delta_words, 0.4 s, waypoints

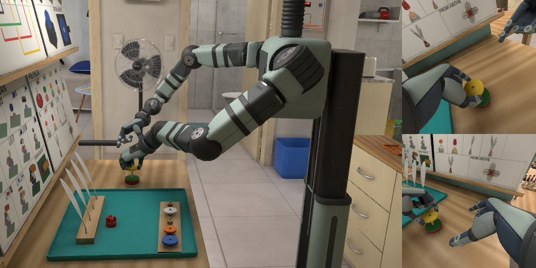R -245 461 1478, 15 71 -69, -98 1 -21, 52, tips 13 -5 105, 13 84 105, 5 37 62, -8 34 55. L -223 504 1357, -7 90 44, 99 0 16, 25, tips 12 -14 104, 12 -64 105, 6 -38 53, -8 -36 47. Base. Camera 1364, 1 27 96, 100 -4 0

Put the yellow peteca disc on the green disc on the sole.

R right 0 open 1t500499500i500500500m500500500r500500500 L right 3 down 6 away 3 close 15t501487498i501512498m500500500r500500500 B500500500
